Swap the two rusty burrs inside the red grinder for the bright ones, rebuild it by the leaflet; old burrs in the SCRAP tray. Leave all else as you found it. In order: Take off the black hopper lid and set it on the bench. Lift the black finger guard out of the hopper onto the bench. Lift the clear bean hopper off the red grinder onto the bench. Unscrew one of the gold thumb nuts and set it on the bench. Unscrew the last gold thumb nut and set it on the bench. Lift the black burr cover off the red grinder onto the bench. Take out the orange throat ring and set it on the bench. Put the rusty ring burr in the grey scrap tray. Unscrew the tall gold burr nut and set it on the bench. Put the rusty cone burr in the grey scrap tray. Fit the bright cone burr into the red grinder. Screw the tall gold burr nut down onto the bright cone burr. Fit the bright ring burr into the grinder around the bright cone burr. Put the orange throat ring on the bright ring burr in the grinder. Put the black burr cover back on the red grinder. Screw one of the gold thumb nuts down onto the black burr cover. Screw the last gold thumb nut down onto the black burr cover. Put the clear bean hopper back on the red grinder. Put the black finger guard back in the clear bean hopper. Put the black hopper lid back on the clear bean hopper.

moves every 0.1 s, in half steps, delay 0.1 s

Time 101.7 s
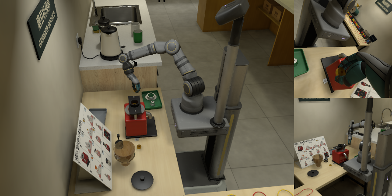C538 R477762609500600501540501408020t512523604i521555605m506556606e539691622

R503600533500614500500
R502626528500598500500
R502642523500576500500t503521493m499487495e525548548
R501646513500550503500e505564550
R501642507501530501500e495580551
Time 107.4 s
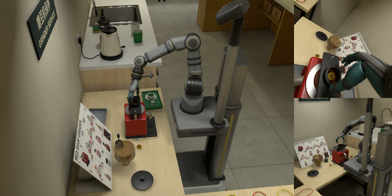C538 R477750570500600500451500413063t513502604i520577605m506577605e558671598

R499544501t500505500i500495500m500495500
Rt500505500i500495500m500495500
Rt500505500i500495500m500495500
Rt500501500i500499500m500500501
Rt500511500i500495500m500496500
Rt501521498i499490500m500490499
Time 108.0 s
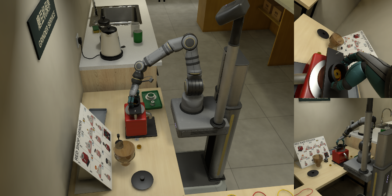C538 R477756570500600500451500413052t513507605i520571605m506572605e556672600

Rt502529495i499486499m499486497
hold
Rt502529494i499485498m500485496
hold
R499496499
R500486500
R500474500e511492479
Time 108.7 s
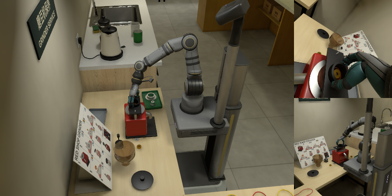C538 R477755570500600500451500413050t513508605i521571605m506571605e556672600

R499462501e514490474
R500452497500502500500
R502440493500504500500
R511440474499516499500e546494490
R525450447499534499500e563502512
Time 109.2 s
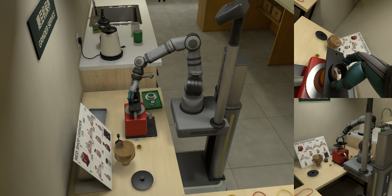C538 R477745569500600501448500414050t513508605i521571605m506571605e561670594

R537466419499552499500e576506517
R546490397500566500500
R552512383500574503500
R552528380499576501500
R551534382499574501500
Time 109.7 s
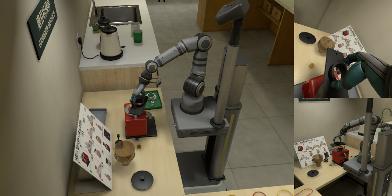C538 R486744549500600501416501445050t513508605i521570605m506571605e575670592

R551536384497572500500
R551538384497570500500
R552544386499572499500
R554554384499574499500
R549570391500570500500
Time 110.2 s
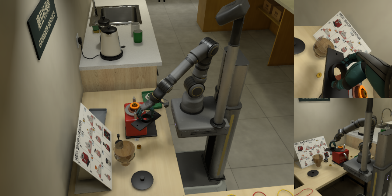C538 R497752526501600502400501493050t513508605i521570605m506571605e575669574

R540588405497560503500
R527606429493542504500
R513624455
R506638478494510503500
R503646494
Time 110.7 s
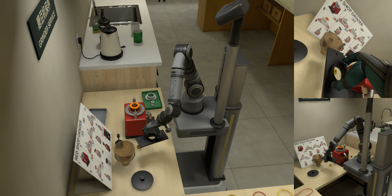C538 R502775512500600500403500522050t513508605i521570605m506571605e537675566

R501642501
R501632504
R500610503
R500586503
R500556503
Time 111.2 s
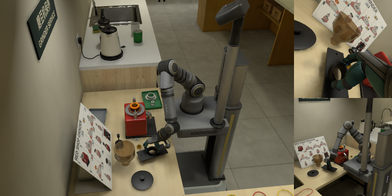C538 R502801512500600500403500523050t513508605i521570605m506571605e522690554

R500530503
R500510503
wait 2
Rt501515499i499493500m500493499
Rt500501500i500500501m500499500
Rt500499500i500501500m500501500
Rt500499500i500501500m500501500
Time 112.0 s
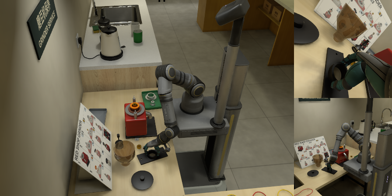C538 R502804512500600499403500523054t513505604i521572606m506572605e520692553

R501498501t500499500i500502500m500502500
Rt500498500i500503500m500503500
Rt500492500i500508500m500508500
R499498501t500490500i499510500m500510500
Rt500493500i499507500m500507500
hold
R497498503
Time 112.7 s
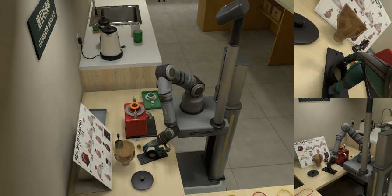C538 R502804512500600500403500523075t513496605i520583606m506583605e520692553

hold
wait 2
R499480501e502490511
R499458501
R496432504
R493412510501498499500
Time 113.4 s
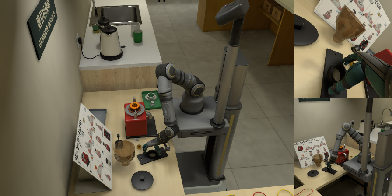C538 R502800512500600499403500523075t513496605i520583606m506583605e522689556

R479392522501496499500
R463378537501494499500
R443380556500490500500
R427392574500486500500
R416408589500482500500
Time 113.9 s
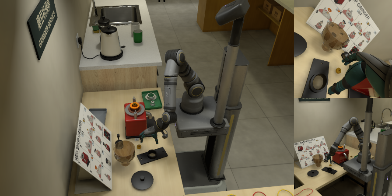C538 R496778519501600500402501519075t513496605i520583606m506583605e540673570

R414420602501480501500
R424426615501480501500
R436428622503480500500
R453426628500480500500
R467426632501478501500
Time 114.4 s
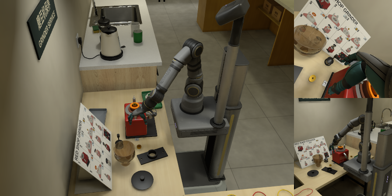C538 R480762541501600500400501506075t513496605i520583606m506583605e563668573

R478430632500480503500
R485438628500480503500
R492462609500484500500
R494482585500488500500
R497498552
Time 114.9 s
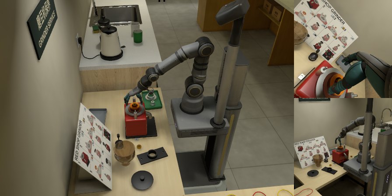C538 R477750566500600500400500493075t513496605i520583606m506583605e572668578

hold
R500502508501498499500
hold
hold
R499500501
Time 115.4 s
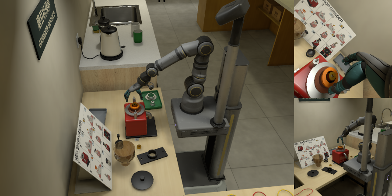C538 R477750570500600500400500490075t513496605i520583606m506583605e572668579

hold
R499512501t500505500i500496500m499495500
R499536501500502500500
R500556503m500495500
R500566503t500504500i500497500m500495500
R499556501t500504500i500497500m500495500
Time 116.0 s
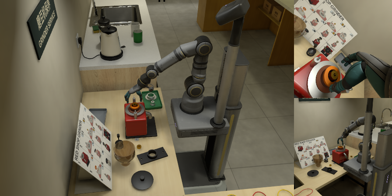C538 R477755570500600500400500491065t513500605i520579606m505578605e568667579

Rt500504500i500497500m500495500
R500514500t500504500i500497500m500495500
Rt500504500i500497500m500495500
Rt500504500i500497500m500495500
R499500501t500499500i500497500m500501500
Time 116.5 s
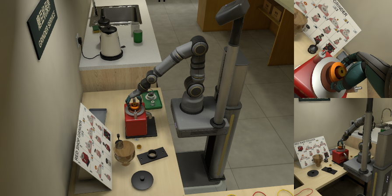C538 R477761570500600500400500491055t513505605i520574606m505571605e565667579

Ri500497500m500501500
Ri500497500
Ri500497500
Rt500501500i500501500m500499500
Rt500508500i500498500m500496500
R499502499t501515500i500495500m500493499
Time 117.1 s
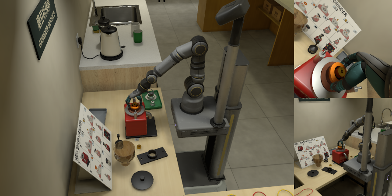C538 R477761570500600500400500491054t513505605i520572606m505571605e565667579

Rt501517499i499492499m500492498
hold
Rt501516498i499491499m500491498
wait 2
Rm500492499
R500498500
R500490500
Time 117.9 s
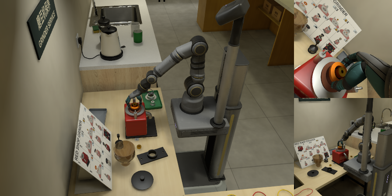C538 R477761570500600500400500491051t513507604i520570605m505570605e565667579

R499480501
R499466501
R499456501
R497440503500498500500
R487426507500494500500
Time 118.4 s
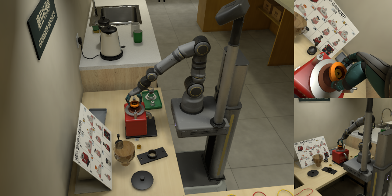C538 R477755570500600500400500491051t513507604i520570605m505570605e569668579

R460422521500480500500
R427432536500464500500
R398474551500450500500
R380520559500440500500
R380558568501436501500
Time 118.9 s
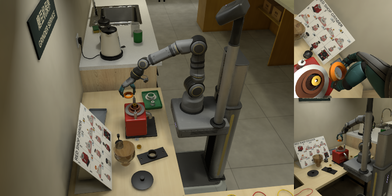C538 R463745577501600500406501467051t513507604i520570605m505570605e557668580

R388580574500434503500
R411600580500436503500
R436616581500440503500
R462632568499452501500
R478644550499466501500
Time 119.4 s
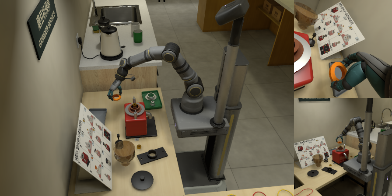C538 R445765593501600501429501430051t513507604i520570605m505570605e524682583

R489652532499480501500
R494654520500488503500
R500648511
R500636506501496501500
R501610501
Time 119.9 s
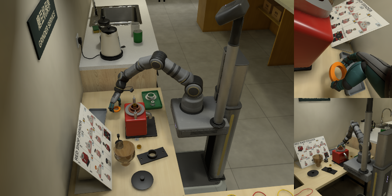C538 R444796597500600500436500423051t513507604i520570605m505570605e511698591

R501582501
R500546500
R501522501
hold
Rt500516499
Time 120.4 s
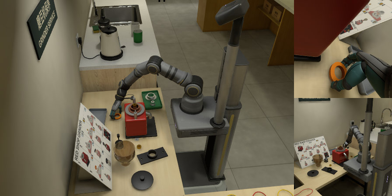C538 R444807597500600500437500423051t513507604i520570605m505570605e507705594

hold
hold
R500498500t500508500i500496500m500496500
Rt501500500i500501500m500500501
Rt500499500m500501500
Rt500499500i500502500m500502500
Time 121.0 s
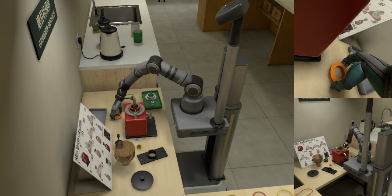C538 R444807597500600500437500423054t513505604i520572605m505571606e508705594

Rt500499500i500502500m500502499
Rt500498500i500503500m500503500
Rt500493500i500508500m500509500
Rt500492500i500509500m500510500
hold
hold
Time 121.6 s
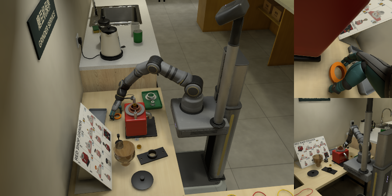C538 R444807597500600500437500423073t513497604i520582605m505581605e508705594

R500498500
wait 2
R500480500
R500458500
R500432500
R501412501
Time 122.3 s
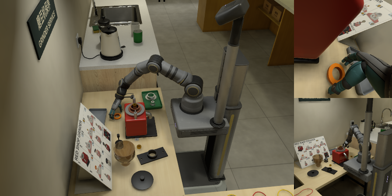C538 R444801597500600500437500423074t513496604i520582605m505582605e509701593

R503388500
R507368496
R512356489499498499500
R520352484499496499500
R533356474499494499500
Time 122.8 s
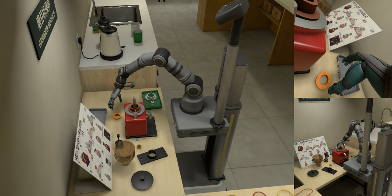C538 R445775596500600500437500422074t513496604i520582605m505582605e519687588

R545362463500492500500
R563376450500490500500
R577392436500488500500
R593416424499488499500
R604438415499486499500
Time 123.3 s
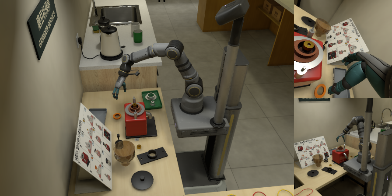C538 R458750585499600500442500418074t513496604i520582605m505582605e538673583

R607472412499484499500
R599502419500484497500
R574532442500488497500
R544546465
R519538485
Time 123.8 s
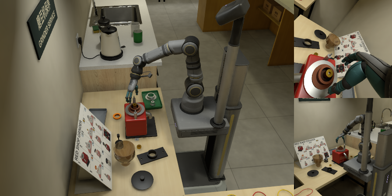C538 R476750571500600500450500414074t513496604i520582605m505582605e555668580

hold
hold
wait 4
R496500501
hold
hold
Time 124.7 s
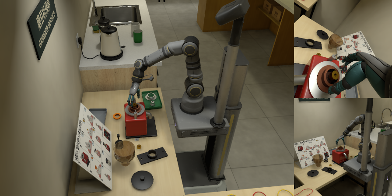C538 R477753570500600500450500413074t513496604i520582605m505582605e554668580

hold
hold
R500524500t500505500i500495500m500495500
R500548500
R500566500500498500500t500505500i500495500m500495500
R499562501t500505500i500495500m500495500
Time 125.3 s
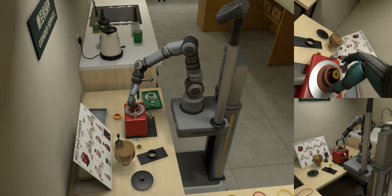C538 R477757570500600500450500413066t513500605i520578605m505578605e551669580

R500544500t500505500i500495500m500495500
Rt500505500i500495500m500495500
Rt500505500i500495500m500495500
Rt500504500i500495500m500495500
Rt500505500i500497500m500498500
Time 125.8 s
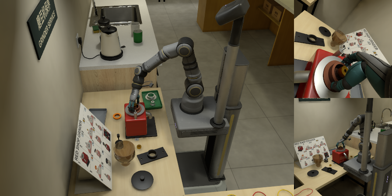C538 R477764570500600500451500413052t513507605i520571605m505571605e547670580

Rt501519499i499491500m500492499
Rt502532494i499485499m500486497
R499500501t502536492i499483498m500483496
Rt503536490i498481497m500482495
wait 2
Rm500481496
R500490500
R500472500
